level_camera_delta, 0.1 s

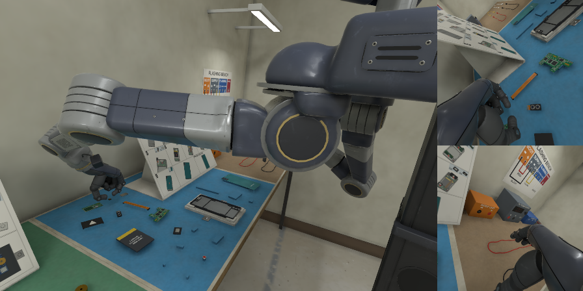R 215 313 1031, -15 94 30, -29 -34 90, 96, tips 15 -12 123, 21 106 124, 4 106 125, -13 107 122, -28 104 102. L -308 388 650, 0 100 0, -50 0 -86, 7, tips 18 -31 107, 18 -63 108, 7 -43 74, -10 -40 66, -21 -39 60. Base. Camera 434, 2 28 96, 100 -8 0

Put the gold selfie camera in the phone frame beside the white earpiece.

R500499498500500500500 L501499498500500500500t500500500i499499500m500500500r500500500l500500500 B522490500
